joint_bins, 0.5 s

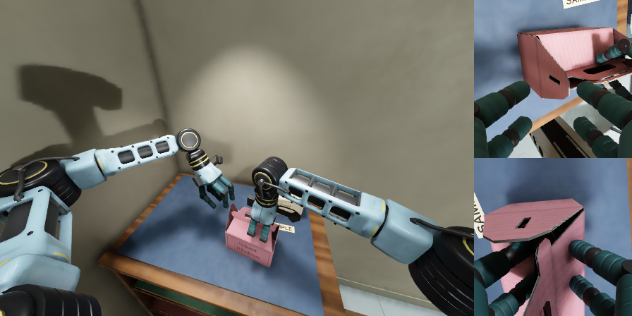R joints 90 -3 -89 74 -90 90 81, 439 98 133, 0 0 -100, -100 6 0, 29, tips 19 -24 130, 19 21 130, -19 23 129, -19 -21 130. L joints 103 72 -99 105 121 -78 117, 445 241 192, -3 -50 -87, -5 -86 50, 40, tips 19 28 131, 19 -28 131, -19 -28 131, -19 28 131. Torso joints 661. Base. Camera 133 40 583, 77 36 -53, 43 -90 0

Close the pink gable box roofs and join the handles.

128 128 128 128 128 128 128 66 128 128 128 128 129 127 128 128 128 128 128 128 128 128 128 128 128 128 128 91 128 128 128 128 128 128 128 128 128 128 128 128 128 128 128 128
